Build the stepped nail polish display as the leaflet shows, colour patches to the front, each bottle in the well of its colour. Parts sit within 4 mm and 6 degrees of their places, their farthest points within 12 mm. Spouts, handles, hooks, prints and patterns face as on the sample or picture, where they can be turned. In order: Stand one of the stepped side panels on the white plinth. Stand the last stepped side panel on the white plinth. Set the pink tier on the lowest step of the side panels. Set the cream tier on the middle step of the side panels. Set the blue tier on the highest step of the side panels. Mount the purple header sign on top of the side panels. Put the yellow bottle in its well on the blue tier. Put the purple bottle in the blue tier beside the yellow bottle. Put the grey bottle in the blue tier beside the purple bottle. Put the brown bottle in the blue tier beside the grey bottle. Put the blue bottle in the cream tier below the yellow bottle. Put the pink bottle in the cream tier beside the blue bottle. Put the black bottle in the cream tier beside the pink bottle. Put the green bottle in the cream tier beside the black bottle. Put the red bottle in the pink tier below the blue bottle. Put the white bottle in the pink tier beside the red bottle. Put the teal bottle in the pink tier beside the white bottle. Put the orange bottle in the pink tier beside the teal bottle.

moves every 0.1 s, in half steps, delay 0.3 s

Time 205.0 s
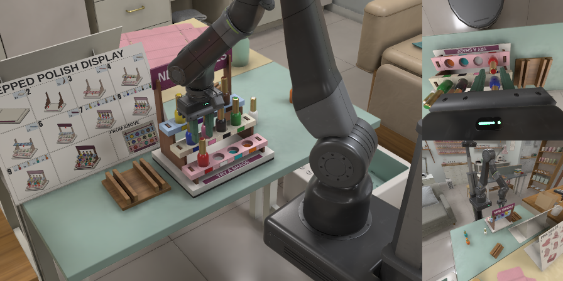C536 R487694523500600500419500441033e528564483

R591490542506472505500
R597508544506470505500
R595518550506470505500
R588522560505470506500
R575524573504470505500
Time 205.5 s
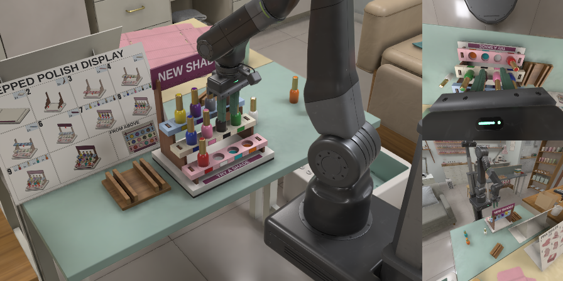C536 R506685532495600504433500426033e545559479

R562526583505470504500
R544528594506470505500
R526526601505470506500
R508524604502470507500
R495522605502470507500
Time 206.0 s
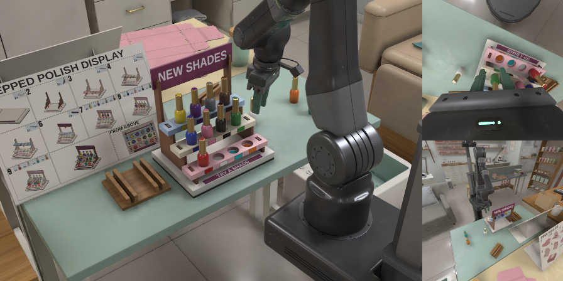C536 R526691551488599506456500410033e548560488

R488524604504470508500
R485524602504472508500
R486528590504478505500
R490530573503486502500
R494528544502494501500
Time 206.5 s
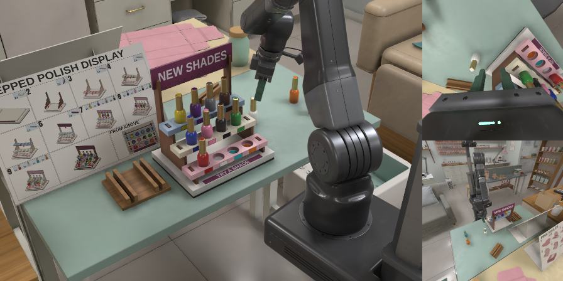C536 R527697576480598503480499402033e545570513

R497522520
R499512504
hold
hold
hold
